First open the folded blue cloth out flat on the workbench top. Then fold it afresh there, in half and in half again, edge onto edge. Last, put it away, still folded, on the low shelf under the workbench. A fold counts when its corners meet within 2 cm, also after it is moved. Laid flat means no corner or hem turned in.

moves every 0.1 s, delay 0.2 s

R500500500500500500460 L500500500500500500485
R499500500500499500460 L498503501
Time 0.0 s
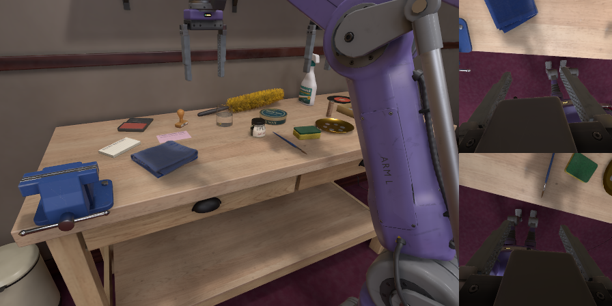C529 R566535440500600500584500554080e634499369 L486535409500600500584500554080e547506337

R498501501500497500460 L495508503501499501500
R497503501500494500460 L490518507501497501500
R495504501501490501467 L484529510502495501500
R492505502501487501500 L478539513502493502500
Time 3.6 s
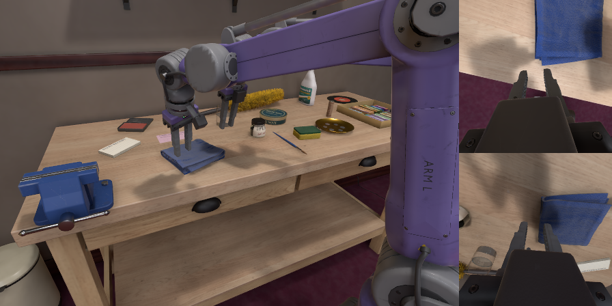C529 R496582438485597519422500438026e601514382 L469584401492594532570482569026e555500324

R460520469 L490496456505499499500
R469516476 L492496466504499499500
R479511483 L495497478503499499500
R489506491 L498499489
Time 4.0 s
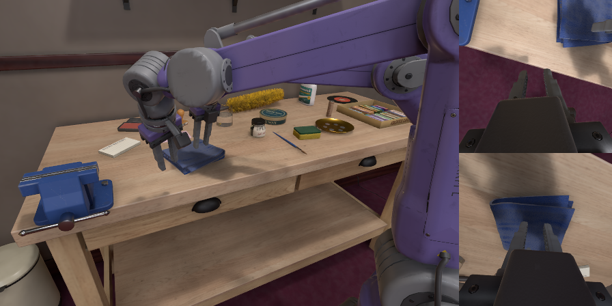C529 R477591424485597519422500438026e587525380 L464581380494591541569474568026e561498318

R496502497
L500500500
hold
hold
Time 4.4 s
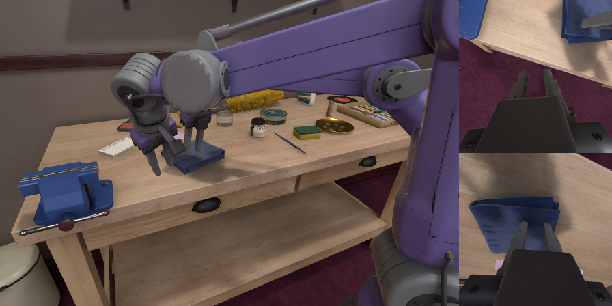C529 R473594421485597519422500438026e582530379 L463581375494590543568472568026e562498318

R499502499
R496505497500499500500
R493510495
R490514493500499500500
R491515494500499500500
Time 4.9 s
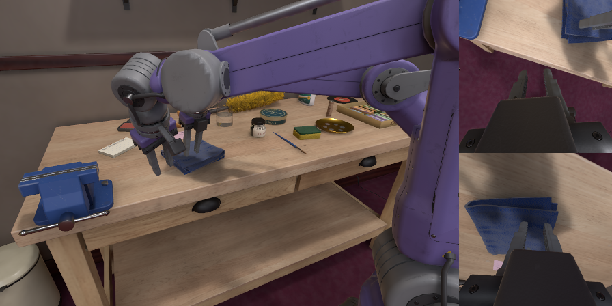C529 R472595420484597519422500437026e582530378 L463581376494590543568472568026e562498318

R494515496
R497513498
R499510499500499500494
R501506500
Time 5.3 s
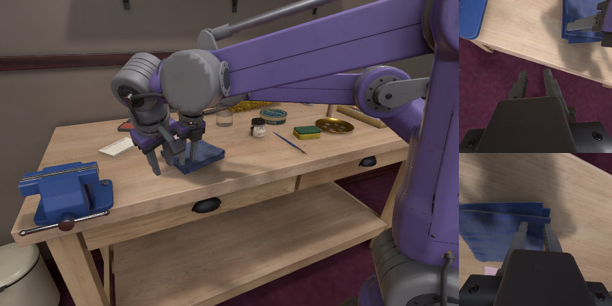C529 R469602418484597519423500436026e579534378 L463581376494590542568472568026e562498318

R501502501500500500490
R501500501500500500490
R501500501500500500492
R501501501499500500493
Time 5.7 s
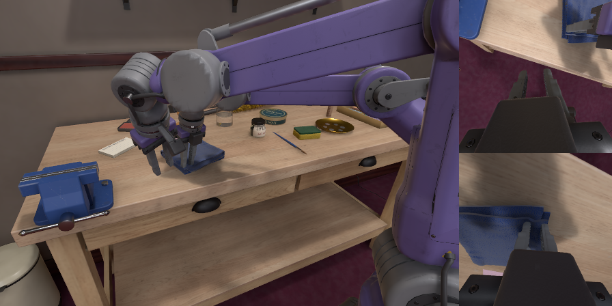C529 R469604418484597519423500436015e579534378 L463581376494590543568472568026e562498318

R501501501499500500495
R501500501
R501500501
R501500501
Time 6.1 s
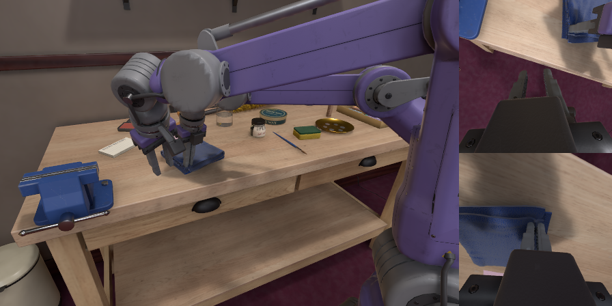C529 R469604418484597518423499436003e579534378 L463581376494590543568472568026e562498318

R501500501
R501497502
R502492502
R502489501
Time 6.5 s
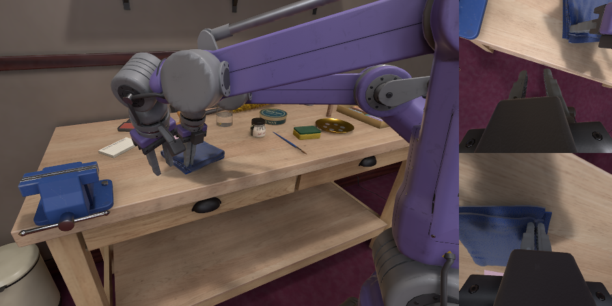C529 R470604418484597518423500436003e579533378 L463581376494590543568472568026e562498318

R502488501
R501491501
hold
R500499500
